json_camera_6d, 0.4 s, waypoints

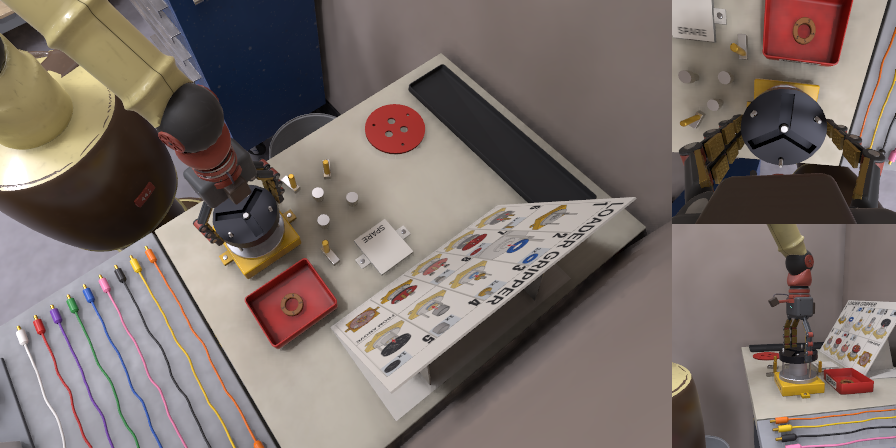R -163 -14 763, 6 42 91, -72 65 -25, 119. Base. Camera 784, -5 -41 -91
{"arm": {"position": [-0.163, -0.014, 0.763], "rotation": [0.696, 0.634, -0.337, -0.716, 0.651, -0.252], "gripper": 0.119}, "base": [0.000, 0.000, 0.000]}

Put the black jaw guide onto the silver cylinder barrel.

{"arm": {"position": [-0.163, -0.013, 0.768], "rotation": [0.700, 0.630, -0.336, -0.711, 0.655, -0.254], "gripper": 0.108}, "base": [0.000, 0.000, 0.000]}
